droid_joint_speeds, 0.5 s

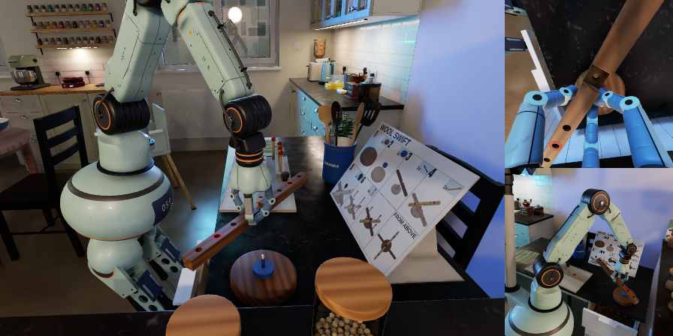R joints 30 24 112 12 39 -6, 381 -208 144, 1 7 -100, 84 -54 -3, 18, tips 0 -26 146, 6 10 142, -6 11 142. Torso joints 275. Base. Camera 462 -783 527, -12 91 -40, 99 12 -3

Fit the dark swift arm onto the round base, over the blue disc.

[0.25, 0.32, -0.51, -0.01, 0.21, 0.00, 0.98, 0.000, 0.002, -0.002, 0.002, -0.001, 0.001, -0.002, 0.000, 0.000, 0.000, 0.000, 0.000, 0.000]
